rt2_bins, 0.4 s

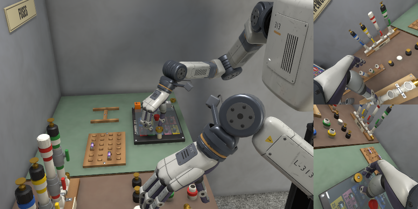R 456 -224 59, 0 0 -100, 87 50 0, 30, tips 15 24 124, 24 70 125, 6 69 125, -10 40 66, -21 39 59. L 472 297 203, 0 1 -100, -100 0 0, 96, tips 15 12 123, 21 -106 124, 4 -106 125, -13 -107 122, -28 -104 102. Base. Camera 557 707 629, -10 -88 -46, -99 11 0

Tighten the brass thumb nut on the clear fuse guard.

0 113 149 129 128 128 128 176 128 128 128 128 128 128 128 131 128 128 128 128 128 128 128 128 128 128 128 128 128 0 128 128 128 128 128 128 128 128 128 128 128 128 128 128 128 128 128 128
